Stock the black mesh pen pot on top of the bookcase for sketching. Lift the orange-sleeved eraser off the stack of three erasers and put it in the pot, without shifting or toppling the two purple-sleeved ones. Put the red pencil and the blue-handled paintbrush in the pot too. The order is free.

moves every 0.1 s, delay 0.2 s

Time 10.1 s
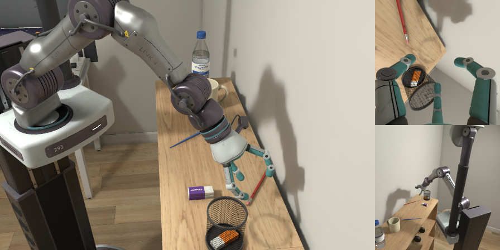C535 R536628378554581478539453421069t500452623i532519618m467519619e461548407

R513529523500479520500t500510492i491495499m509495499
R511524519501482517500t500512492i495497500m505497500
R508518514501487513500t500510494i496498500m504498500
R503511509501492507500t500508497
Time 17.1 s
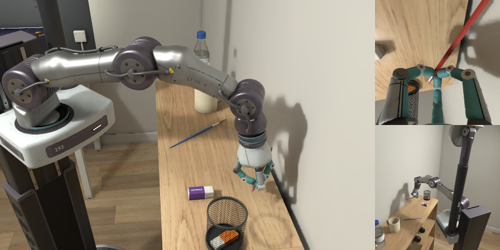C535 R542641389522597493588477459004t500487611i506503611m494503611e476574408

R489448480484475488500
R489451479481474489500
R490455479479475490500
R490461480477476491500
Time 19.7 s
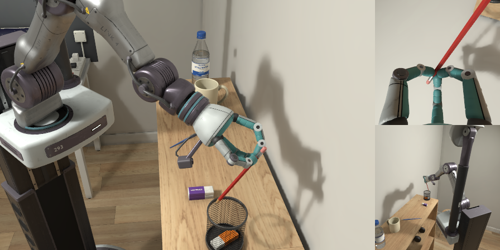C535 R532596360579543456544510589004t500487611i506503611m494503611e447536407

R501531499
R500536499
R499535499
R498530499
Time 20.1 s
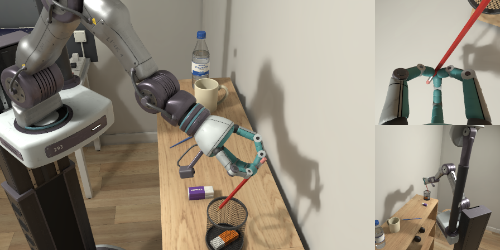C535 R533604360579543456544510589004t500487611i506503611m494503611e451540405

R498525500500500500500
R498520500m504498497
R498512500t500501499i500500498m501500498
Rt500497500i506504500m494503500
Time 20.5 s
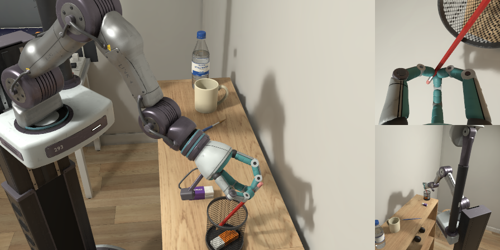C535 R533617360579543456544510589004t500487611i506503611m494503611e457547401

Rt500494501i510506501m490506501
Rt500494501i511506501m489506501
Ri507504501m493504501
R498499499
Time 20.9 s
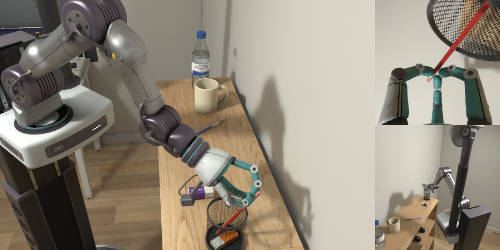C535 R533620360579543456544510589012t500485611i510506610m490506610e458549400

hold
hold
hold
hold
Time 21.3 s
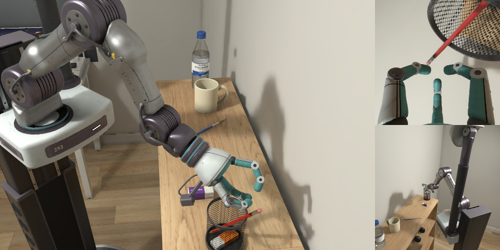C535 R533620360579543456544510589025t500480612i517510611m484510611e458549400

R491493504
R483488512500499500500t500499500i501501500m499501500
R478490526500496502500
R479497538499493504500
R485507547499490506500
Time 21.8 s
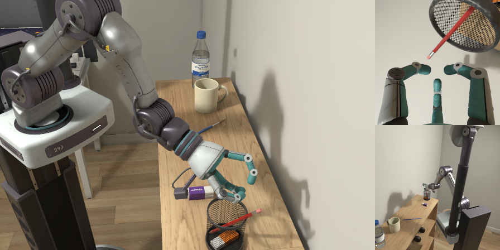C535 R529617363579543457543510590026t500480612i517510611m483510611e456545402

R492515552499487507500
R495519555499486508500
R495521556499485508500
R495520556498484508500
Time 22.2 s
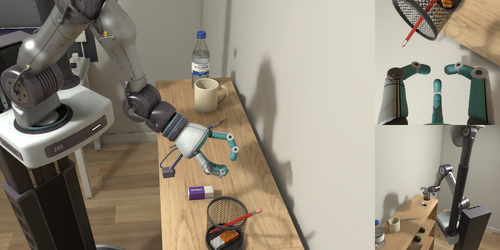C535 R523621384581549468528515595027t500480612i518510611m482510611e454541409

R495520556498483509500
R495519556498483512500
R495519556499483514500
R496517554499483516500
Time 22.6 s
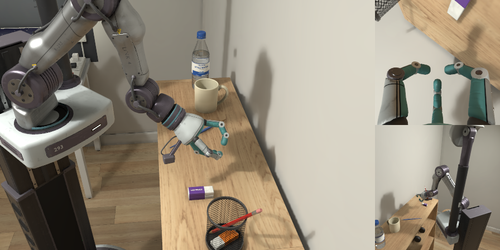C535 R521630408579559485503521598027t500480612i518510611m482510611e458542417

R496516552498483519500
R496515551498484521500
R497514550498484523500
R497513549496484526500
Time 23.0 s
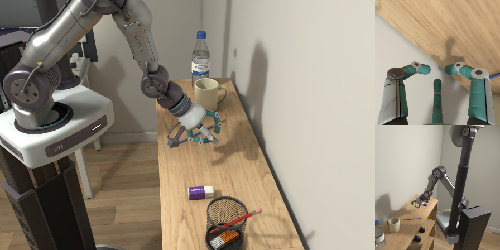C535 R519638430563577501474520594027t500480612i518510611m482510611e459542428

R497512548495485528500
R497511545494486528500
R497510541494487526500
R497508533495490521500
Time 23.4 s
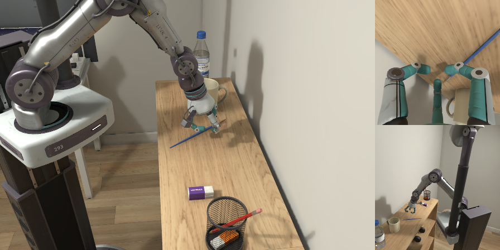C535 R518645451529596506448511584027t500480612i518510611m482510611e462546438

R497506524496493515500
R498502512498496508500
R498500503
hold
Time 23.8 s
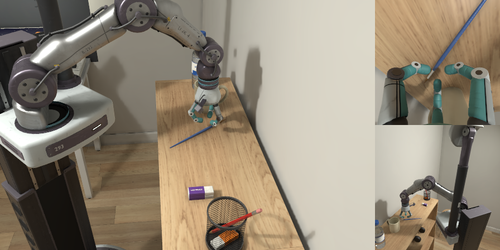C535 R517648464501600500435501576027t500480612i518510611m482510611e469558447

hold
hold
hold
R500500499
R500500499
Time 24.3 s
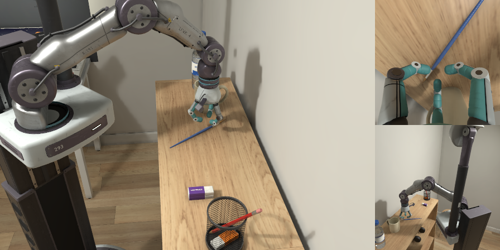C535 R516648464500600500435500576027t500480612i518510611m482510611e470560448

hold
hold
R498508502
R498517503500501500500
R498518503
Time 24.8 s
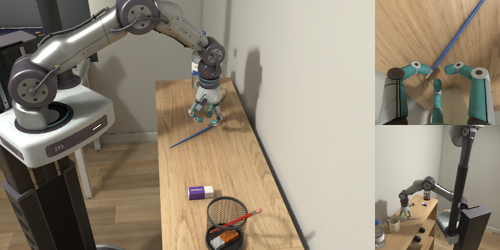C535 R517648464500600500435500576027t500480612i518510611m482510611e470560448

R499514501500501500500
R499511500
R499510499
R499506499
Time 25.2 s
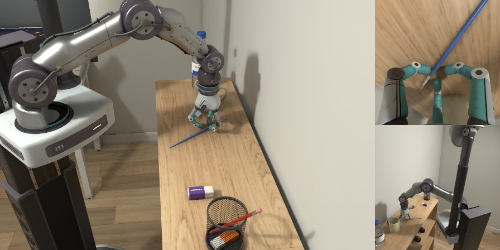C535 R516655466500600500436500576027t500480612i518510611m482510611e472564450

hold
hold
Rt500505500i496498500m504498500
hold
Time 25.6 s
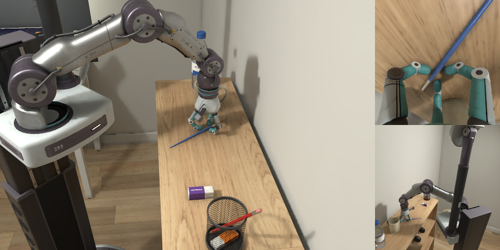C535 R516658465501600500436500577027t500480611i518510611m483510611e472566450

hold
Rt500503501i496498501m503498501
Rm503498501
Rt500503501i497498501m503498501
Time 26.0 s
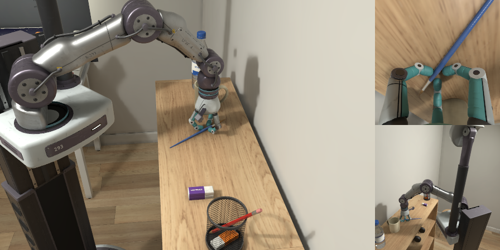C535 R516658466500600500436500577019t500484610i514508610m486508610e472566450

Rt500503501i496498501m504498501
Rt500499500i496498500m504498500
Rt500499500i499500500m501500500
Rt500502499i497498498m502499498
